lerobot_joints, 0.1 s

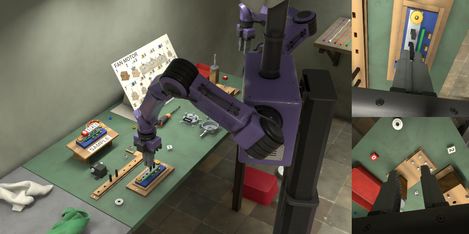R joints 67 137 101 96 75 101 74, 126 -705 1041, 0 0 -100, -56 83 0, 32. L joints 128 -4 31 100 -26 -44 129, 457 43 898, 0 0 -100, -90 44 0, 5. Torso joints 784. Base. Camera 159 1236 1916, 13 -82 -55, -99 -15 -1
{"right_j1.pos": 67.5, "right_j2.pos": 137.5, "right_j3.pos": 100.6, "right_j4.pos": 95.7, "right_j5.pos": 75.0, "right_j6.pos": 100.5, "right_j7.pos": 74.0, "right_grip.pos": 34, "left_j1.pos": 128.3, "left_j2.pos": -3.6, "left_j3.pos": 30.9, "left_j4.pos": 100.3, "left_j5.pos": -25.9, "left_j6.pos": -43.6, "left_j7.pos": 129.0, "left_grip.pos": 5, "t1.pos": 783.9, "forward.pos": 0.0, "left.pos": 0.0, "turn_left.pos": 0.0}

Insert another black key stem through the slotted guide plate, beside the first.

{"right_j1.pos": 67.5, "right_j2.pos": 137.5, "right_j3.pos": 100.6, "right_j4.pos": 95.7, "right_j5.pos": 75.0, "right_j6.pos": 100.5, "right_j7.pos": 74.0, "right_grip.pos": 34, "left_j1.pos": 127.6, "left_j2.pos": -3.8, "left_j3.pos": 30.4, "left_j4.pos": 99.8, "left_j5.pos": -26.0, "left_j6.pos": -43.3, "left_j7.pos": 129.1, "left_grip.pos": 0, "t1.pos": 783.8, "forward.pos": 0.0, "left.pos": 0.0, "turn_left.pos": 0.0}
